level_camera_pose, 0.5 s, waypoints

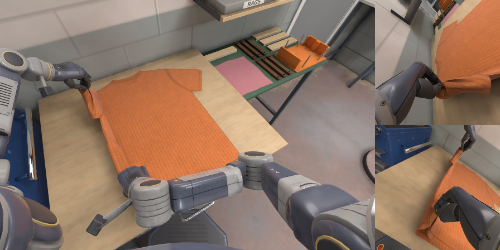R -170 553 110, -14 98 -14, -56 4 82, 0, tips 15 52 119, 18 58 125, 3 56 125, -12 53 121, -28 54 109. L -414 501 499, -10 97 21, -73 7 -68, 0, tips 15 -46 121, 17 -59 126, 3 -55 124, -13 -51 122, -28 -53 110. Base. Head 0 57. Camera 774, 0 84 54, 100 0 0
R458638277486598486444504582000t500500500i500500500m500500500r500500500l500500500 L396625375490597521427507432000t500500500i500500500m500500500r500500500l500500500 B500500500 E500500

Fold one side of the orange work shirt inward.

R466636282480597483444503583000t504519488i502481492m501492496 L411622383485596524427506432000t504474485i503522491m501508496l500499500 E500499
